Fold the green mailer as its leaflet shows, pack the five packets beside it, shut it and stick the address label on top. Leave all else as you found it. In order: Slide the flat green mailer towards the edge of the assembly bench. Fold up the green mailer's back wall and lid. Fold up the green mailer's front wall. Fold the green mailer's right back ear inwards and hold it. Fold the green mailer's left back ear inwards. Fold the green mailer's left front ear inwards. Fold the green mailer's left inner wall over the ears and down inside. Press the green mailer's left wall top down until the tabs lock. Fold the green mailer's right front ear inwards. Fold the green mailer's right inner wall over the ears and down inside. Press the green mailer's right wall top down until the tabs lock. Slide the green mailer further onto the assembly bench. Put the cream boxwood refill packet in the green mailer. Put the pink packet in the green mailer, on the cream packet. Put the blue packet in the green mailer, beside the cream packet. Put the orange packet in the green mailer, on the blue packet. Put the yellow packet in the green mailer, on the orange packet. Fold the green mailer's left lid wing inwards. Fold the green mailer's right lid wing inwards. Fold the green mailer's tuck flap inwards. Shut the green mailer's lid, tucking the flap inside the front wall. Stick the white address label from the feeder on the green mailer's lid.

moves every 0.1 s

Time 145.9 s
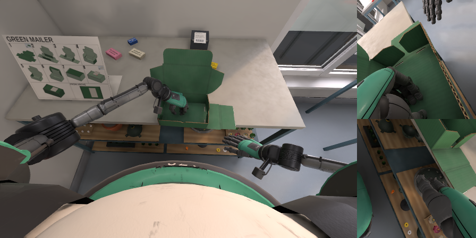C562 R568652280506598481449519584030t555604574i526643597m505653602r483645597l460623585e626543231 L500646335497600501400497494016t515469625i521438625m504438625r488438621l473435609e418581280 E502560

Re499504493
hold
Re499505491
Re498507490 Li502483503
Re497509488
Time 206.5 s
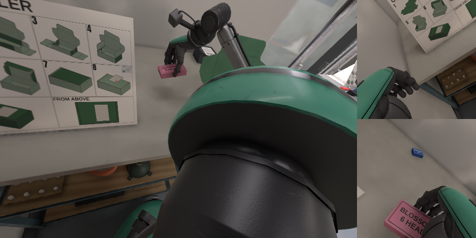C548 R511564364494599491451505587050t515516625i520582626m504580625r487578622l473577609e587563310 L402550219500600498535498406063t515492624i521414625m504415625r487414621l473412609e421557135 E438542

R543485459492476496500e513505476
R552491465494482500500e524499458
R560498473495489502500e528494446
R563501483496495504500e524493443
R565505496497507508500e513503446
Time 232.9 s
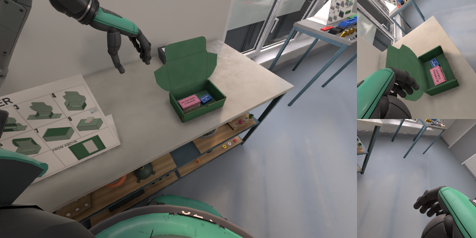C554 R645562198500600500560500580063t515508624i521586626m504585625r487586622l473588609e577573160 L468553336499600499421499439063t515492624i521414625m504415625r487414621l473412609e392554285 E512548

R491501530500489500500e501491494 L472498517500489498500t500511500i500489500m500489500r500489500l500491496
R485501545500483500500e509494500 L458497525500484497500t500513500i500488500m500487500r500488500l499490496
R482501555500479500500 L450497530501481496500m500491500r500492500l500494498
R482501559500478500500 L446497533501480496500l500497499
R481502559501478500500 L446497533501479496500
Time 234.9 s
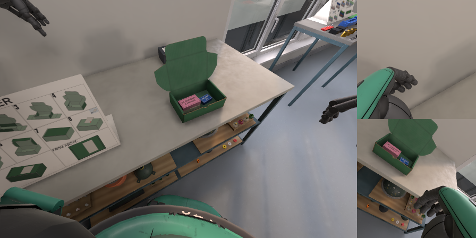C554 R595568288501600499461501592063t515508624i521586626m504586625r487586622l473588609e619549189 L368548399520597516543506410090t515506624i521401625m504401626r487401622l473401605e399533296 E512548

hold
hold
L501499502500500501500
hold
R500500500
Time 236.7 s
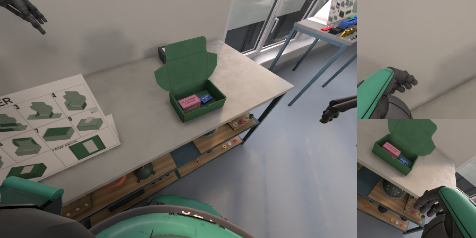C554 R595568288500600500461500592063t515508624i521586626m504586625r487586622l473588609e619550189 L367547400519597517545507411090t515506624i521401625m504401626r487401622l473401605e397528295 E512548

Le496493495
hold
Le496492494
hold
Le496491495
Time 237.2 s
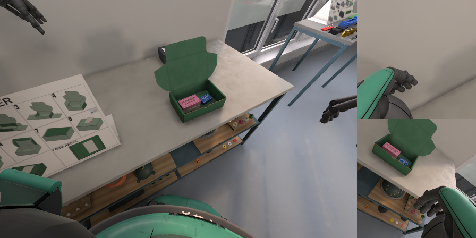C554 R595568288500600500461500592063t515508624i521586626m504586625r487586622l473588609e619550189 L367547400519597517545507411090t515506624i521401625m504401626r487401622l473401605e396525293 E512548

L500500500e498492496
Le497488495
Le497489495
Le498492497
Le498491496
L500499500e498492497
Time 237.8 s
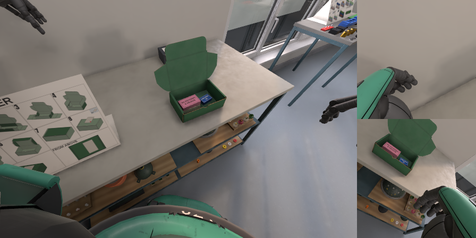C554 R595568288500600500461500592063t515508624i521586626m504586625r487586622l473588609e619550189 L367547400519597517545507411090t515506624i521401625m504401626r487401622l473401605e395523292 E512548

Le498484495
Le499489496
Re501500500 L500500500500500500500e500486497
hold
L497498499
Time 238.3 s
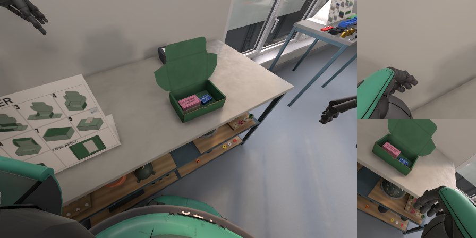C554 R595568288500600500462500592063t515508624i521586626m504586625r487586622l473588609e619549189 L368547400519597517545507411090t515506624i521401625m504401626r487401622l473401605e395518291 E512548

hold
hold
R500502500e499508502 L500503500
R500509501e498521505 L501510501e497516501
R500517501e497534508 L501519501e495530502
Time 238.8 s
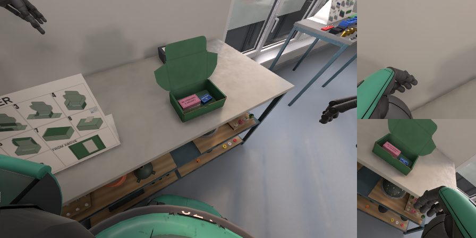C554 R595569288500600500462500592063t515508624i521586626m504586625r487586622l473588609e618552190 L368547400519597517545507411090t515506624i521401625m504401626r487401622l473401605e395518291 E512548

R500523501499500501500e496543510 L499526501499500500500e494538502
R500527501e494546510 L500529501e494539502
R500526501e494541508 L500527501e494536501
R500523500e496536507 L500523500e495532501
R500522499e496536508 L500521499500500500500e495532502
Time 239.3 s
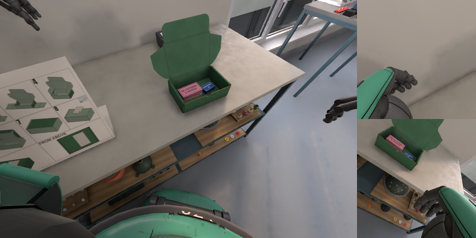C557 R593569283499600499461501592063t515508624i521586626m504586625r487586622l473588609e615560188 L366548395519597516545506411090t515506624i521401625m504401626r487401622l473401605e390524286 E512548

R500522500e496537509 L500523500e496534502
R500522501e496536509 L500523500e496534502
R500520500e497534509 L501520500e497532502
R500520499e496536510 L500519499e497532503
R500518499e496536512 L500517499e498533504
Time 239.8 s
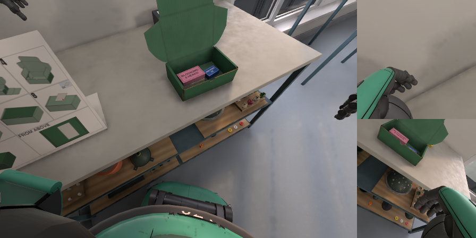C561 R592566277500600499461500592063t515508624i521586626m504586625r487586622l473588609e611564187 L364545388518597516545506411090t515506624i521401625m504401626r487401622l473401605e387527281 E512548

R500514499e498533513 L500512499e499531505
R500506499500500499500e500524512 L500504498501500500500e500524505
Re501511508 L500499498e500512503
R500498499
hold
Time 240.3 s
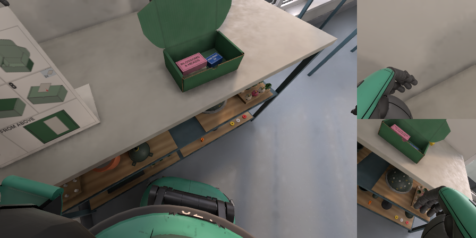C563 R591560273501600500461500592063t515508624i521586626m504586625r487586622l473588609e610566188 L363539384518597517546507411090t515506624i521401625m504401626r487401622l473401605e385528278 E512548

hold
hold
hold
Le498495499
Le496490495
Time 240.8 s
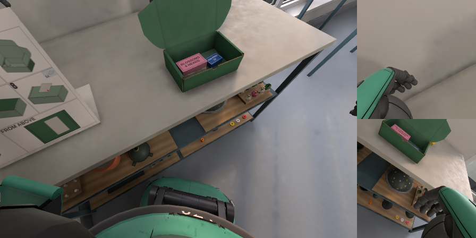C563 R591561273500600499461501592063t515508624i521586626m504586625r487586622l473588609e610566188 L363540384519597517545507411090t515506624i521401625m504401626r487401622l473401605e385527278 E512548

Le496490495
Le497491497
Le497490497
Le497490496
hold
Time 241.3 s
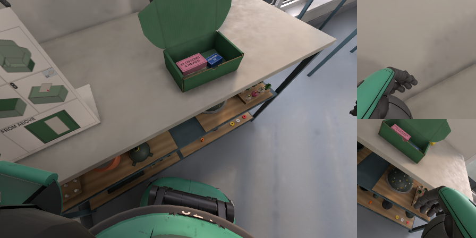C563 R591561273500600499461501592063t515508624i521586626m504586625r487586622l473588609e610566189 L363540384518597517546507411090t515506624i521401625m504401626r487401622l473401605e384522276 E512548

L500499500e498491497
Le498489497
hold
Re500500500 Le499492497
hold
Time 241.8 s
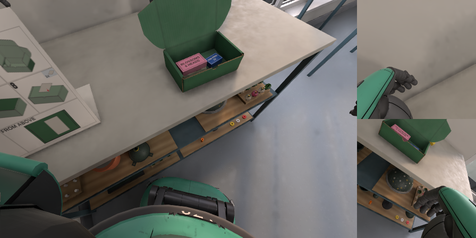C563 R591561273500600499461501592063t515508624i521586626m504586625r487586622l473588609e610566189 L363540384518597517546507411090t515506624i521401625m504401626r487401622l473401605e383518274 E512548

Re500500499 Le500490497
Le501489498
hold
Le501492498
hold
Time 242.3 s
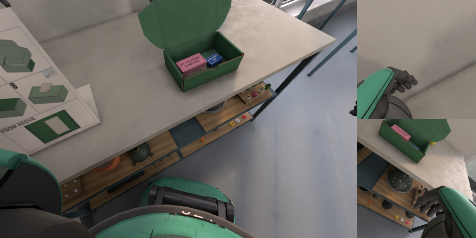C563 R591561273500600499461501592063t515508624i521586626m504586625r487586622l473588609e610566188 L363540384518597517546507411090t515506624i521401625m504401626r487401622l473401605e383514273 E512548

hold
hold
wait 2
B497504500
B492510500
R498499499501500500500 B486518500
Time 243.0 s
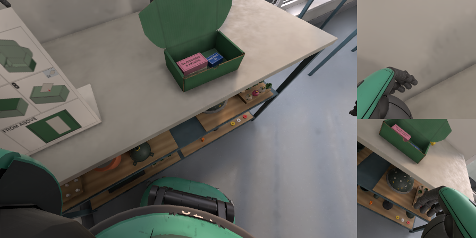C563 R591561273500600499461501592063t514508624i521586626m504586625r487586622l473588609e609566188 L363539384518597517545507411090t515506624i521401625m504401626r487401622l473401605e382513273 E512548

B481524501
B476530502
B473534502
B470538502
B468541502
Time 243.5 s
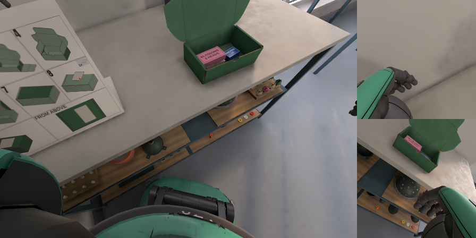C563 R591561273500600500461500592063t515508624i521586626m504586625r487586622l473588609e610567188 L363540384518597517546507411090t515506624i521401625m504401626r487401622l473401605e383513273 E512548

B466542503
B466542503
B468541502
B470539502
R501500501 B472535502
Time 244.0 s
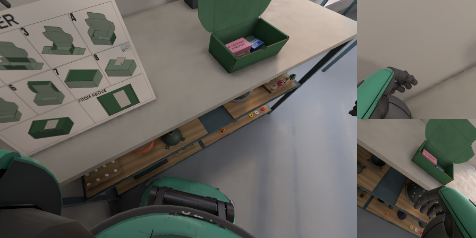C563 R591561273500600500461500592063t515508624i521586626m504586625r487586622l473588609e610567188 L363540384519597517546507411090t515506624i521401625m504401626r487401622l473401605e384513273 E512548

B476530502
B481524501
B486518501
B491511501
hold
